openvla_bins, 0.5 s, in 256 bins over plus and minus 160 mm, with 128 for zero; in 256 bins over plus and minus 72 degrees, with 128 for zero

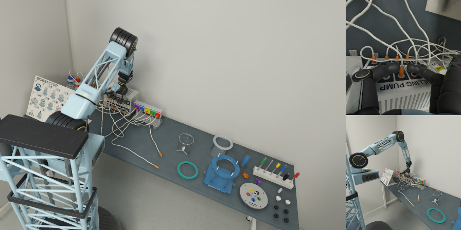R -442 -111 1752, -41 66 63, -87 -49 -5, 15, tips 0 -20 158, 30 123 159, 0 18 160, -30 122 160. Base. Camera 2015, 17 -76 -62

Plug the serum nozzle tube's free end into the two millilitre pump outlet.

167 135 75 126 132 131 23 128 128 128 128 129 127 128 128 128 128 129 127 128 128 128
